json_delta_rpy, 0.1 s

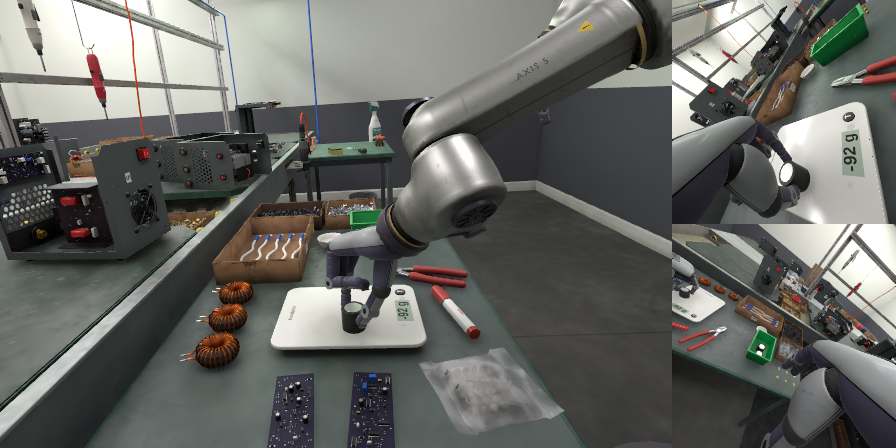R 532 0 265, 0 0 -100, 95 31 0, 106, tips 16 -12 136, 28 115 137, 6 116 138, -18 116 134. L 643 539 51, 21 14 -97, -92 36 -15, 8, tips 16 -29 137, 25 -76 138, 5 -31 79, -11 -28 71. Camera 394 938 339, 53 -79 -32, -84 -54 -6

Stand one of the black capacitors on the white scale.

{"left": {"position": {"x": 0.2, "y": 0.0, "z": 1.3}, "grip": 0.09}}
